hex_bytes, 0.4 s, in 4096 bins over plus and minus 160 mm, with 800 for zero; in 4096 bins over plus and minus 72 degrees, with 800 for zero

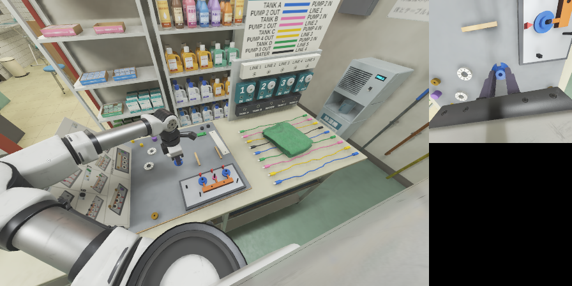R -166 524 385, 0 100 0, 44 0 -90, 21. Base. Camera 630, 0 73 68, 100 0 0

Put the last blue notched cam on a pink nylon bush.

9E69937FD7FE802AF1E65800800800
